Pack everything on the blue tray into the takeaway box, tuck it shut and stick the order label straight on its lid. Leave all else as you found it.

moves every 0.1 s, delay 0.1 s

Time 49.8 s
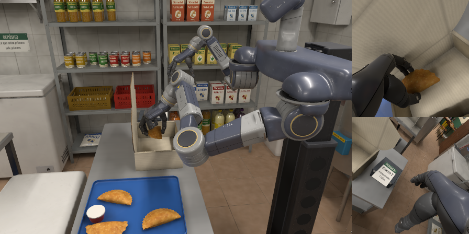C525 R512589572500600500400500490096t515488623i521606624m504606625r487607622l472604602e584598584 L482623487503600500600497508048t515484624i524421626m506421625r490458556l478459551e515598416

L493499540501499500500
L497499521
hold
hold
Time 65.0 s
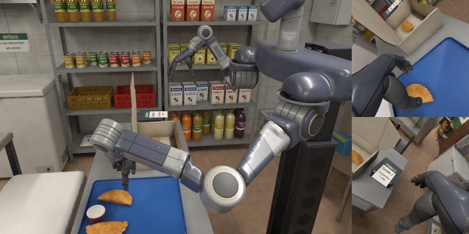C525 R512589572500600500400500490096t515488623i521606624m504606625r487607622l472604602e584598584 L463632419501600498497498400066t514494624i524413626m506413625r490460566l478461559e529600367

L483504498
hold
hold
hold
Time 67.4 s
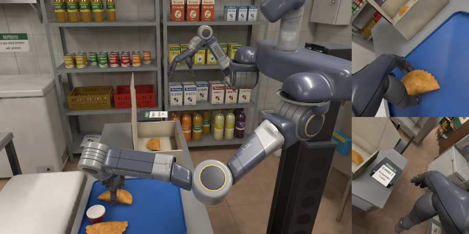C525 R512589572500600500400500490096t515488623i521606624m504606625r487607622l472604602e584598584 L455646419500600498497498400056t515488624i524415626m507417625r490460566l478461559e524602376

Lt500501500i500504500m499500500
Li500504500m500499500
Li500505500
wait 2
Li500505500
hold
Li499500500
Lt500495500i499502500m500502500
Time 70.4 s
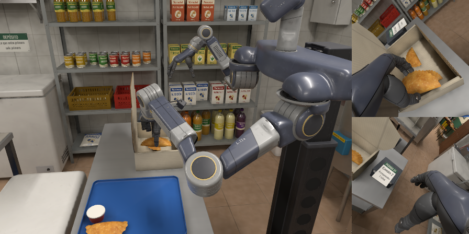C525 R512589572500600500400500490096t515488623i521606624m504606625r487607622l472604602e584598584 L485622470501600497509497400047t515484624i523421625m506421625r490458556l478458551e521600382

hold
L501499498
hold
hold
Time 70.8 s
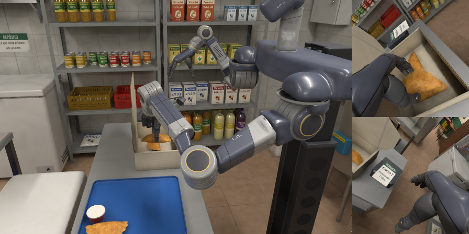C525 R512589572500600500400500490096t515488623i521606624m504606625r487607622l472604602e584598584 L485622475501600498510498400047t515484624i523421625m506421625r490458556l478458551e518599388

hold
L501515499
L501530499
L501534498
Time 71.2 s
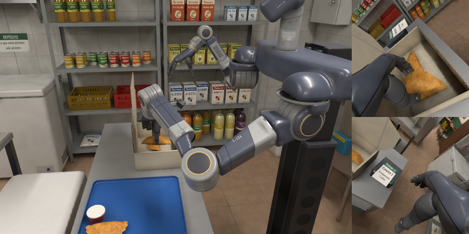C525 R512589572500600500400500490096t515488623i521606624m504606625r487607622l472604602e584598584 L485627476501600498509498400047t515484624i523421625m506421625r490458556l478458551e519601388

L501529498e507513498
L501522499
L501514500
L502507500
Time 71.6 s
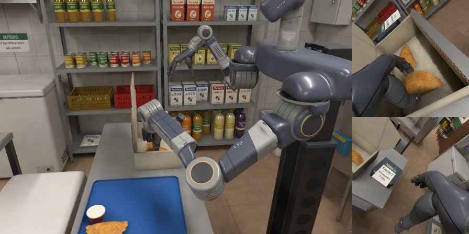C525 R512589572500600500400500490096t515488623i521606624m504606625r487607622l472604602e584598584 L485639475501600498510498400048t515484624i523421625m506421625r490458556l478458551e522607387

hold
L501502499
hold
Lt501492499i500505499m500504499r500499500
Lt500497500i500502500m500501500
Lt500501500i500499500m500499500r500501500
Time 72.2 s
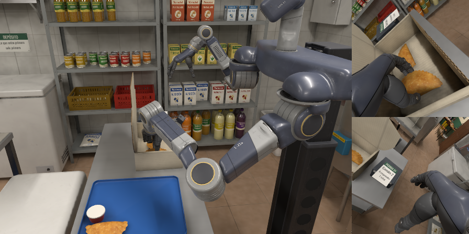C525 R512589572500600500400500490096t515488623i521606624m504606625r487607622l472604602e584598584 L485640476501600498510498400047t514484624i524422625m507421625r490458556l478458551e523608387

Lt500502500i500498500m500498500r500501500
Lt500503500i500497500m500497500
Lt500503500i500496500m500496500
Lt501508500i500493500m500493500r500500503l500502504
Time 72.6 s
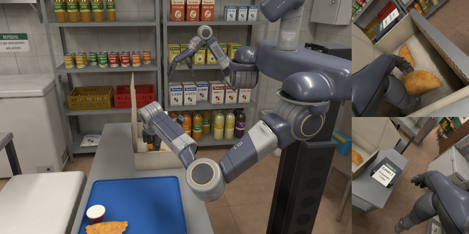C525 R512589572500600500400500490096t515488623i521606624m504606625r487607622l472604602e584598584 L485640475501600498510498400053t514487624i524419625m507419625r490458556l478458551e523609387

Lt501506500i500495500m500495500r500501504l500501503
Lr500501507l501502505
Ll500501503
L501496499r500501504
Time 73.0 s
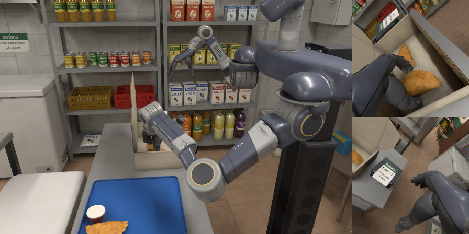C525 R512589572500600500400500490096t515488623i521606624m504606625r487607622l472604602e584598584 L485640475501600498510498400066t515494624i524413625m507413625r490459561l478460554e523609387

L501477499r500500502l500500502
L502458497r500500502
L507459489500498500500l501500502
L513471478500495500500e502489481
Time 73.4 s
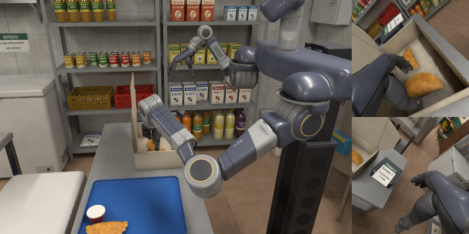C525 R512589572500600500400500490096t515488623i521606624m504606625r487607622l472604602e584598584 L485631475501600498510498400066t515494624i524413625m507413625r490460565l478461558e521604387

L520485465500492500500l500500502
L524495456500490500500l500500501
L522500453500489500500
L518501454500489500500e531512467
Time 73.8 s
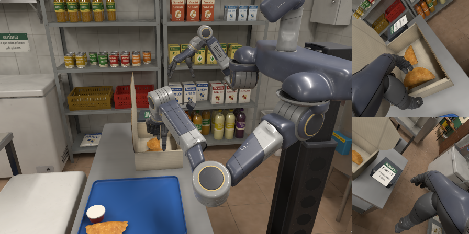C525 R512589572500600500400500490096t515488623i521606624m504606625r487607622l472604602e584598584 L492623462500600498521498402066t515494624i524413625m507413625r490460566l478461559e526605375

L508502457500489500500e529509471
L498503460500490500500
L486505461500490500500
L476506463500489500500
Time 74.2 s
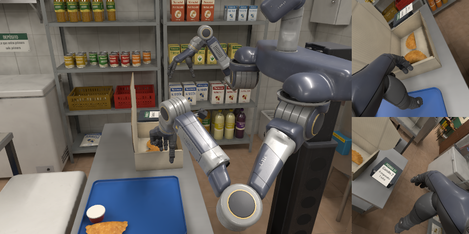C525 R512589572500600500400500490096t515488623i521606624m504606625r487607622l472604602e584598584 L495624443500600499537499407066t515494624i524413625m507413625r490460566l479461559e539610362

L468506465500489500500
L463506466500489500500
L460507466500489500500e499493496
L460507466500489500500
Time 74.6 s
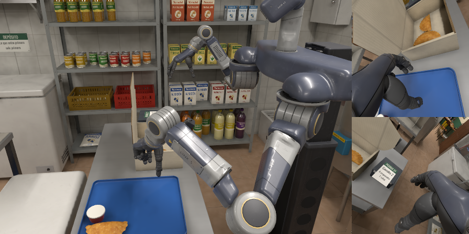C525 R512589572500600500400500490096t515488623i521606624m504606625r487607622l472604602e584598584 L482627427501600499552499414066t515494624i524413625m507413625r490460566l479461559e544611359

L461507466500490501500
L460507467500490501500
L460507467500489501500
L461507468500489501500e489490503
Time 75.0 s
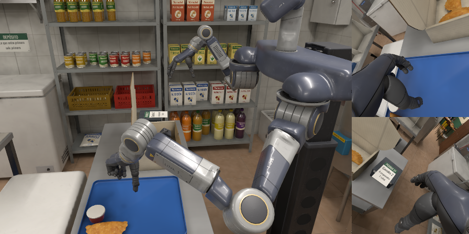C525 R512589572500600500400500490096t515488623i521606624m504606625r487607622l472604602e584598584 L464630413501600500564499424066t515494624i524413625m507413625r490460566l479461559e541608359

L461507468500489501500e487487504
L463506469500490501500
L478503481500494501500
L494501494
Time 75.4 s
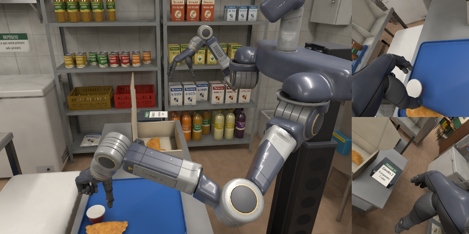C525 R512589572500600500400500490096t515488623i521606624m504606625r487607622l472604602e584598584 L446633399501600500576500435066t515494624i524413625m507413625r490460566l479461559e536603361

hold
L502499500
L501500499500498500500t500499500
L501506499500493500500i500501500m500501500
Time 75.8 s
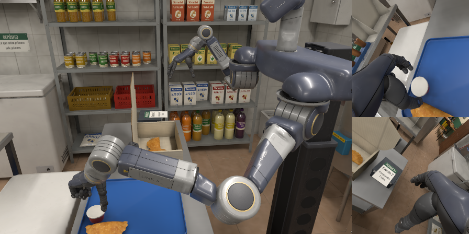C525 R512589572500600500400500490096t515488623i521606624m504606625r487607622l472604602e584598584 L444634397500600500577500436066t515494624i524413625m507413625r490460566l479461559e535603361

L501512499500489500500
L501514499500488500500
L501515499500489500500
L501516499
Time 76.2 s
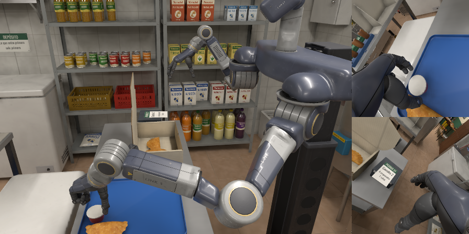C525 R512589572500600500400500490096t515488623i521606624m504606625r487607622l472604602e584598584 L444638397500600500585500448065t515494624i524413625m507413625r490460566l479461559e537606361

L501515499500498501500
L501509500
L502503500500500500500
hold
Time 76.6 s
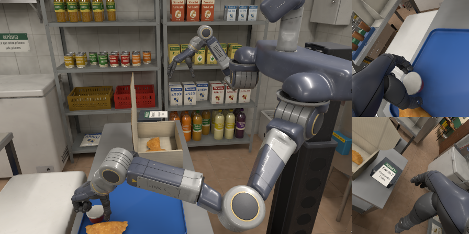C525 R512589572500600500400500490096t515488623i521606624m504606625r487607622l472604602e584598584 L444644397500600500588500453065t515494624i524413625m507414625r490460566l479461559e539609362

hold
Lt500496500i500504500m500504500
Lt500495500i500505500m500505500
Lt500495500i500505500m500505500
Lt500496500i500505500m500505500
Lt500496500i500505500m500505500
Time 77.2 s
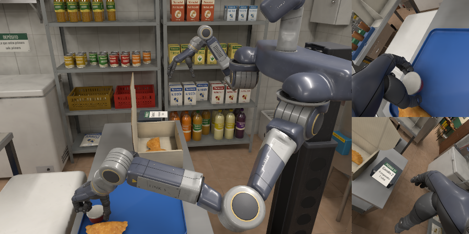C525 R512589572500600500400500490096t515488623i521606624m504606625r487607622l472604602e584598584 L444644397500600500588500452056t515489624i524418625m507418625r490460566l479461559e539609362

Lt500496500i500505500m500505500
Lt500496500i500505500m500505500
Lt500496500i500505500m500505500
Lt500501500i500505500m499500500
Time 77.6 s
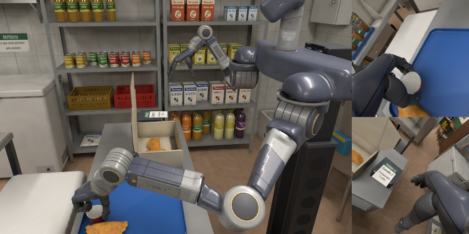C525 R512589572500600500400500490096t515488623i521606624m504606625r487607622l472604602e584598584 L444644397500600500588500452046t515485624i524424626m506424625r490460566l479461559e539609362

Lt500497500i500501500m500501500
Lt500491499i499502499m500502499r500500498l500500498
Lt501489499i499502499m500504499r500500497l501500497
L501497499i499505499m500505499r500500497
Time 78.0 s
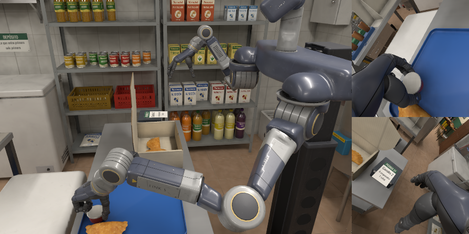C525 R512589572500600500400500490096t515488623i521606624m504606625r487607622l472604602e584598584 L444644397500600500588500452044t515484625i524426626m506425625r490460565l478461559e539609362

L502483500r500500497l501499497
L504467502500501500500i500506499r500500497e495484494
L514462510500504500500t500492499r500500497l500500498e498484491
L526464518500509500500r500500497l500500498
